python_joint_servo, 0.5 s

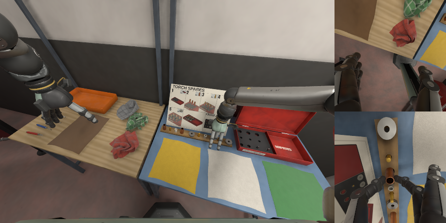R joints 103 44 -126 98 -62 6 -23, 531 -294 58, 0 0 -100, -97 24 0, 14, tips 0 -18 144, 23 89 140, 0 14 146, -23 89 140. L joints 161 55 -145 120 -82 34 -131, 421 364 334, 0 1 -100, 1 -100 -1, 126, tips 0 76 145, 23 -74 147, 0 -74 147, -23 -74 147. Torso joints 789. Base. Head 0 45. Camera 136 0 668, 70 0 -71, 0 -100 0
right.servo_j([1.804, 0.764, -2.203, 1.708, -1.088, 0.103, -0.410])
right.gripper.move(0.014)
right.move_thumb(0.000, -0.018, 0.144)
right.move_index(0.023, 0.089, 0.140)
right.move_middle(0.000, 0.014, 0.146)
right.move_ring(-0.023, 0.089, 0.140)
left.servo_j([2.816, 0.956, -2.539, 2.090, -1.428, 0.588, -2.286])
left.gripper.move(0.126)
left.move_thumb(0.000, 0.076, 0.145)
left.move_index(0.023, -0.074, 0.147)
left.move_middle(0.000, -0.074, 0.147)
left.move_ring(-0.023, -0.074, 0.147)
torso.move(0.789)
base.move(0.000, 0.000, 0.000)
head.move(0.000, 0.785)

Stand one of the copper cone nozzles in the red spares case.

right.servo_j([1.873, 0.790, -2.174, 1.744, -1.158, 0.138, -0.387])
right.gripper.move(0.000)
right.move_thumb(0.000, -0.009, 0.141)
right.move_middle(0.000, 0.001, 0.140)
